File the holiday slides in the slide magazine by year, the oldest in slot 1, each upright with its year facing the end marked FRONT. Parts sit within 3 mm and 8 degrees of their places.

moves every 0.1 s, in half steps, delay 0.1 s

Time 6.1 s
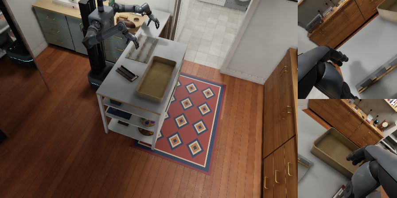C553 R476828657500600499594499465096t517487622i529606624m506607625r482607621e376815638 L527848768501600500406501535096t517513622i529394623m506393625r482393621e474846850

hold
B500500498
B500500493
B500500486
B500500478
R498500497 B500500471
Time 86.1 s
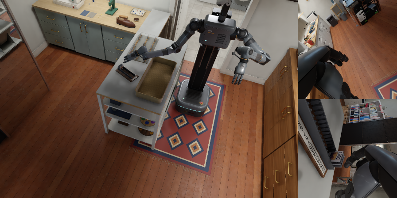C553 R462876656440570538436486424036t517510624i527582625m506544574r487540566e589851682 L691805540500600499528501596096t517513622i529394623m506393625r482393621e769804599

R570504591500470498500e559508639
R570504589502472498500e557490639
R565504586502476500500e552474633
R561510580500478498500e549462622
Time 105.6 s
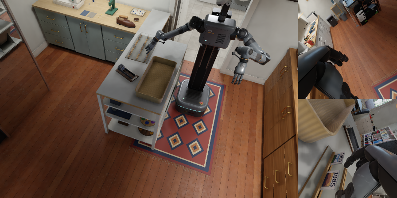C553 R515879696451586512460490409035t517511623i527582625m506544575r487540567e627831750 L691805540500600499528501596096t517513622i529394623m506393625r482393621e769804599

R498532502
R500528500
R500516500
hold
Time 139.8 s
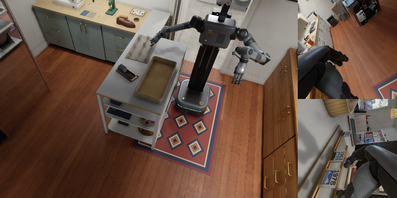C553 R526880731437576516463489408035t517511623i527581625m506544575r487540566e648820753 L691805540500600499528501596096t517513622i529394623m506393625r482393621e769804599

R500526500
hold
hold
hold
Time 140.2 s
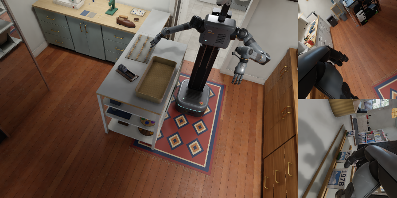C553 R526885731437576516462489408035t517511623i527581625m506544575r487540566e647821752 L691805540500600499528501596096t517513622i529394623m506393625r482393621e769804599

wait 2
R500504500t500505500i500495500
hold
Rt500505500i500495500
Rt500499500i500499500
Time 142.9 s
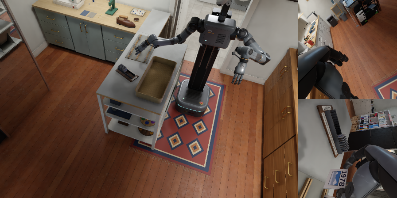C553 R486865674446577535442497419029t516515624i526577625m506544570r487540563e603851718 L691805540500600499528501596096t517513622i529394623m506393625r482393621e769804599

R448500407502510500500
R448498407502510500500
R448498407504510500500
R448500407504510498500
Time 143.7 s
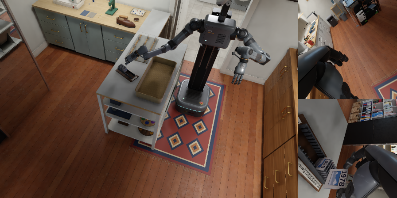C553 R464864635455576547430502429029t516515624i526577625m506544570r487540563e576842680 L691805540500600499528501596096t517513622i529394623m506393625r482393621e769804599

R478528458
R488530479
hold
hold
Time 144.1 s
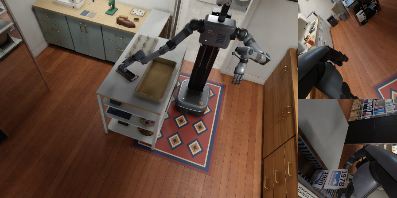C553 R460869627456576549428503431029t516515624i526577625m506544570r487540563e572835669 L691805540500600499528501596096t517513622i529394623m506393625r482393621e769804599

hold
R500504500
hold
hold
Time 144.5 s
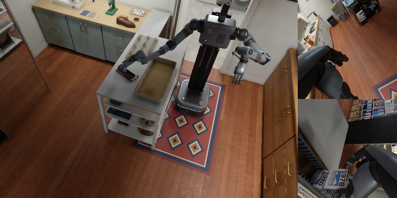C553 R460869627456576548428503430029t516515624i526577625m506544570r487540563e572835669 L691805540500600499528501596096t517513622i529394623m506393625r482393621e769804599

R502516500498502500500
R502530502
R502536502498502500500
R500532500
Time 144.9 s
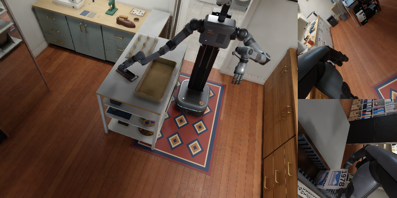C553 R460873627456576548428502431029t516515624i526577625m506544570r487540563e572835669 L691805540500600499528501596096t517513622i529394623m506393625r482393621e769804599

R500526500
R500518500
R500512498498500502500
R500506498496500504500
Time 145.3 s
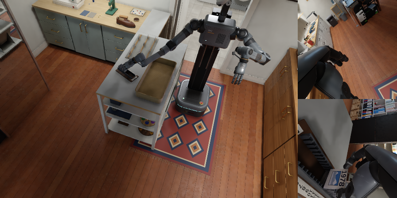C553 R460878627456576548427501431029t516515624i526577625m506544570r487540563e572835669 L691805540500600499528501596096t517513622i529394623m506393625r482393621e769804599

R502506502493500507500
R503508506489500509500
R505512508489500509500
R505516506491500507500
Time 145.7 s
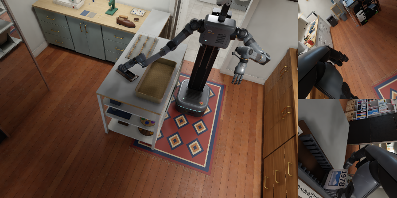C553 R460879627452577543427493431029t516514624i526577625m506544570r487540563e574838671 L691805540500600499528501596096t517513622i529394623m506393625r482393621e769804599

R502520504495500507500t502503500i500496499
R502524504496500504500
R502520502
R500512500
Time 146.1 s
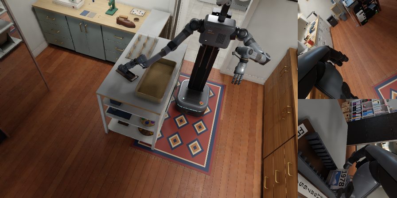C553 R461883628449576540428488432030t518514624i526577625m506544570r487540563e576840674 L691805540500600499528501596096t517513622i529394623m506393625r482393621e769804599

R500506500
R500504500
hold
hold
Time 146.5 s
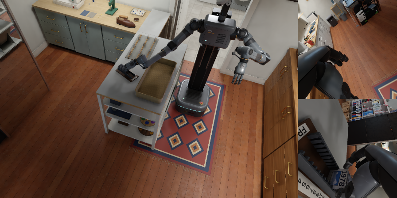C553 R461883628449576540428488432030t518514624i526577625m506544570r487540563e576841674 L691805540500600499528501596096t517513622i529394623m506393625r482393621e769804599

Rt500502500i500498500
Rt501500500i500500501
Rt500499500i500501500
Rt500498500i500501500
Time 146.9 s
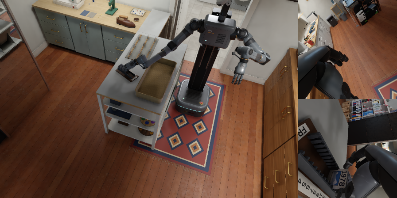C553 R461883628449576540428488432030t517514624i526578625m506544570r487540563e576840674 L691805540500600499528501596096t517513622i529394623m506393625r482393621e769804599

Rt500497500i500502499
Rt500497500i500503500
Rt500498500m500500501r500500501
Ri500502500m500500503r500500502
R500492502m500500504r500500503
R502476504r500500503
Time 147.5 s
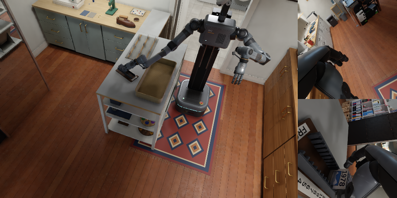C553 R461883628449576540428488432035t517510624i527581625m506543572r487540564e576841674 L691805540500600499528501596096t517513622i529394623m506393625r482393621e769804599

R506458516m500500502
R512442535t499501500
R520436556m500500501
R526440574
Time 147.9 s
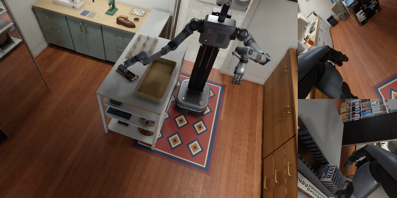C553 R463873633449576540428487432035t517511624i527581625m506543574r487540566e577843679 L691805540500600499528501596096t517513622i529394623m506393625r482393621e769804599

R531454587500496500500
R534470597500490498500
R535486603500488496500
R535496605500490496500
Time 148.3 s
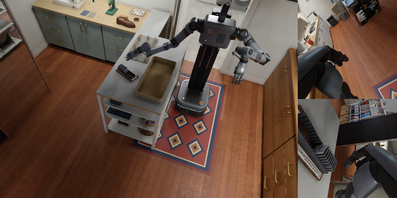C553 R470864652447577537431488428035t516511624i527581625m506544575r487540566e583847696 L691805540500600499528501596096t517513622i529394623m506393625r482393621e769804599

R537502605500492498500
R537502603500492498500
R537502603500490498500
R535502603498490498500
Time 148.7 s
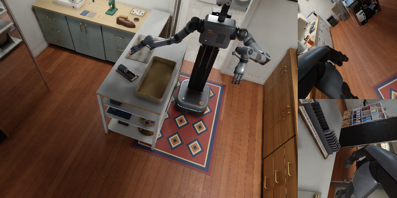C553 R478864674446578533437488423035t516511624i527581625m506544575r487540566e593848716 L691805540500600499528501596096t517513622i529394623m506393625r482393621e769804599

R537502605498492498500
R537502605500492498500
R537502603500490496500
R537502603500490496500e550452573
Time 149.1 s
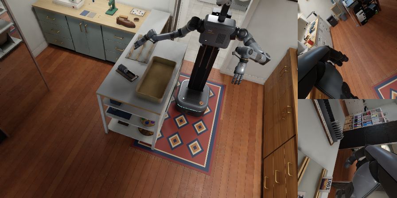C553 R486864696445578528442489419035t516511624i527581625m506544575r487540566e605842734 L691805540500600499528501596096t517513622i529394623m506393625r482393621e769804599

R537502603500492498500e551448567
R537502603500492498500e551442563
R537502603498490498500e549456545
R535502603498490498500e548480519
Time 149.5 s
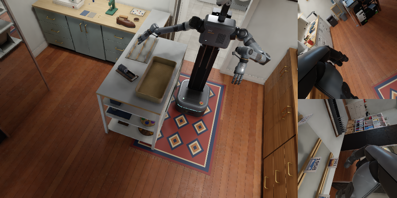C553 R494864718444579524448489415035t516511624i527581625m506544575r487540566e616831749 L691805540500600499528501596096t517513622i529394623m506393625r482393621e769804599

R537502603500492498500e543494506
R537502601500490496500e535484512
R537504601500490496500
R536502601498490498500e519480512
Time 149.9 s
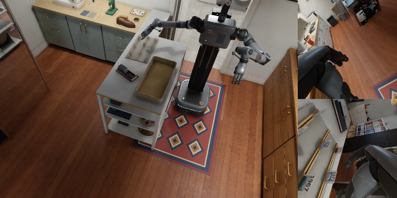C553 R501864740444580520454489412035t516511624i527581625m506544575r487540566e626828752 L691805540500600499528501596096t517513622i529394623m506393625r482393621e769804599

R536508601498490498500e512498501
R536518599500488498500e502498502
R534534593500490498500
R529552585
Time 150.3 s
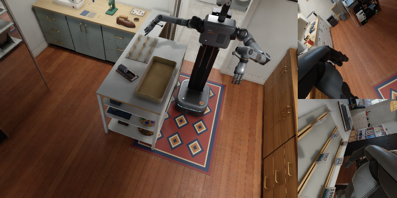C553 R509866762443581515461489409035t516511624i527581625m506544575r487540566e629826754 L691805540500600499528501596096t517513622i529394623m506393625r482393621e769804599

R523560568
R517554547
R511536525
R503518510
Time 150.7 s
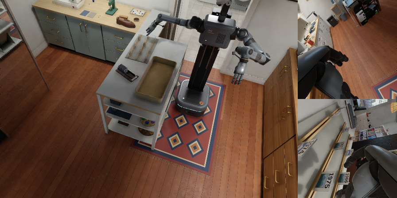C553 R514877775443581514462489408035t516511624i527581625m506544575r487540566e626827753 L691804541500600499528501596096t517513622i529394623m506393625r482393621e769804599

hold
hold
hold
R500516502
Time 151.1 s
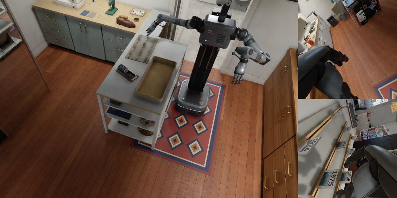C553 R514878775443581514462489408035t516511624i527581625m506544575r487540566e625827753 L691805540500600499528501596096t517513622i529394623m506393625r482393621e769804599

R500530502502502498500
R500534500
R500530500500500500500
R500520500
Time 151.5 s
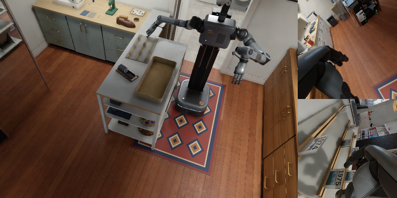C553 R514884775444582515461490408035t516511624i527581625m506544575r487540566e624829752 L691805540500600499528501596096t517513622i529394623m506393625r482393621e769804599

hold
hold
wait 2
Rt501502500i500497500
Rt500504500i499495500
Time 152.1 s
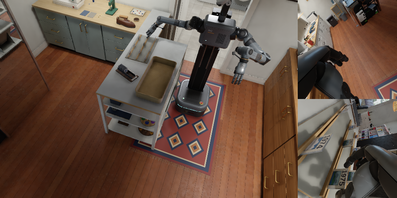C553 R514885775444581514462490408035t516511624i527581625m506544575r487540566e624829751 L691805540500600499528501596096t517513622i529394623m506393625r482393621e769804599

hold
Rt500504500i500495500
Rt501500500i500499500
Rt501502500i500497500m500500498r500500499
R500500500t501503500i500497500m500500497r500500497
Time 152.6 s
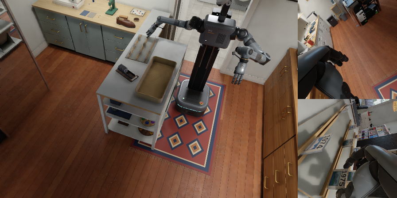C553 R514885775444581514461490408030t517514624i526577625m506544575r487540566e624829751 L691805540500600499528501596096t517513622i529394623m506393625r482393621e769804599

R498486500t500504500
R496468500i500497500m500500497r500500497
R484450502
R472440497e484492506
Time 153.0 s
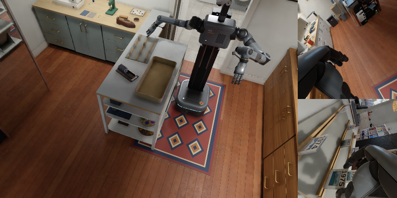C553 R514881775444581515461490408030t517514624i526577625m506544572r487540563e624828752 L691805540500600499528501596096t517513622i529394623m506393625r482393621e769804599

R461444472500502500500e486502497
R458456442502506498500
R459474416502506498500
R466490403502508500500
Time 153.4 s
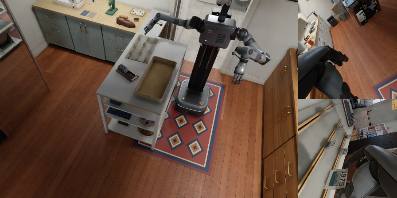C553 R506870770445582516460491409030t517514624i526577625m506544570r487540562e622828752 L691804541500600499528501596096t517513622i529394623m506393625r482393621e769804599

R469500397502508500500
R469500397502508500500
R467500399502508500500
R467500399502508500500e477530472
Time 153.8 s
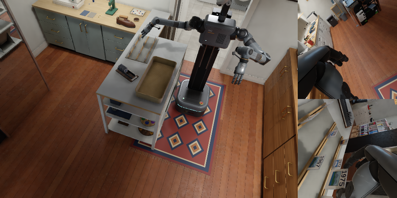C553 R499868748447582521454492411030t517514624i526577625m506544570r487540562e621831750 L691805540500600499528501596096t517513622i529394623m506393625r482393621e769804599

R469500397502508500500e472534467
R469500397504508500500e466530465
R469500399504508500500e461522468
R469500399502508500500
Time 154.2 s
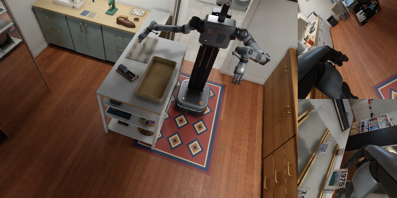C553 R493867726448582525449494414030t517514624i526577625m506544570r487540562e616838743 L691805540500600499528501596096t517513622i529394623m506393625r482393621e769804599

R469502399502508498500
R467500399502508498500
R467500399502508500500
R469500397502508500500
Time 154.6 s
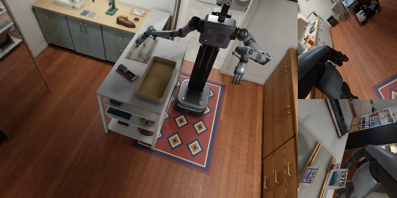C553 R486867704451582529444496417030t517514624i526577625m506544570r487540562e605843733 L691805540500600499528501596096t517513622i529394623m506393625r482393621e769803599

R469500397504508500500
R469500397504506500500
R469500399502506500500e450510423
R469498399502508500500
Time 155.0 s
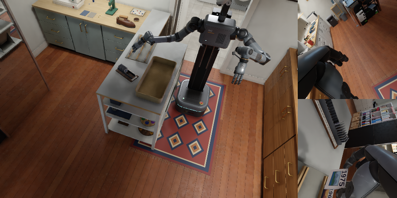C553 R479866682454582534439498421030t517514624i526577625m506544570r487540562e594847719 L691805540500600499528501596096t517513622i529394623m506393625r482393621e769803599

R469500397502508500500
R469500397502508500500
R469500399502508500500
R469498399502508500500
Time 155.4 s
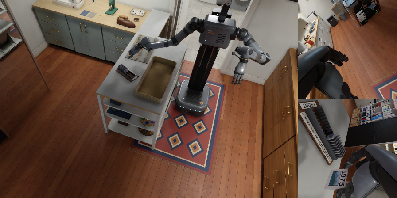C553 R472866660456582538434500425030t517514624i526577625m506544570r487540562e584847701 L691805540500600499528501596096t517513622i529394623m506393625r482393621e769804599

R469498399502506498500
R472500400502506498500
R474504408502506500500
R478510422502506500500
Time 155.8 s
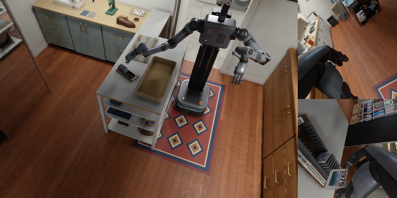C553 R466865639460582542430502429030t517514624i526577625m506544570r487540562e575841683 L691805540500600499528501596096t517513622i529394623m506393625r482393621e769804599

R482522444
R488530465
R496524484
R500510496
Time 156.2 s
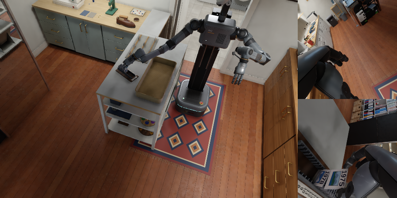C553 R462869626462581544428504431030t517514624i526577625m506544570r487540562e571834670 L691805540500600499528501596096t517513622i529394623m506393625r482393621e769804599

hold
hold
R500514502498502502500
R502528502
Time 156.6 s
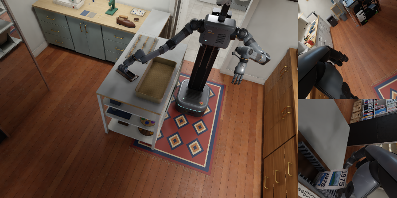C553 R462870625461581544428503431030t517514624i526577625m506544570r487540562e571834670 L691805540500600499528501596096t517513622i529394623m506393625r482393621e769804599

R502534502498500502500
R500530502
R500526502
R500518500
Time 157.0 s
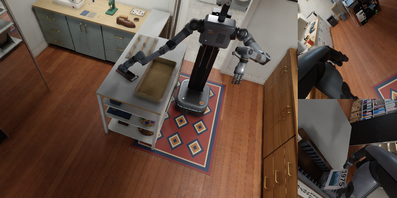C553 R462875625461581543427501431030t517514624i526577625m506544570r487540562e572835671 L691805540500600499528501596096t517513622i529394623m506393625r482393621e769804599

R500510498
R500506498496500502500
R500506502493500507500
R503508506489500509500
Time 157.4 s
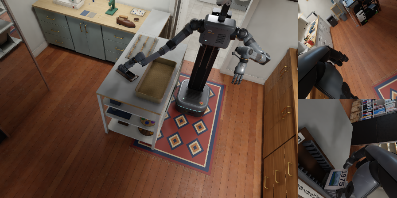C553 R462878625460581542428500431030t517514624i526577625m506544570r487540562e572836670 L691805540500600499528501596096t517513622i529394623m506393625r482393621e769804599

R505512506489500509500
R505516508491500509500
R505522506495500507500
R502522502496500504500
